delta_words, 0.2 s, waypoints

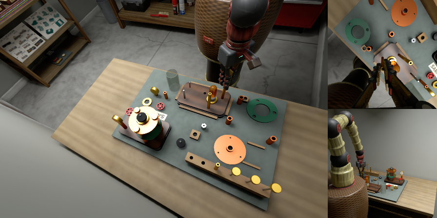R 151 516 393, -2 100 0, -90 -2 -43, 9. Base. Camera 668, -16 85 50, 98 19 0

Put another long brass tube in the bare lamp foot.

R right 1 up 1 tipaway 0 close 8
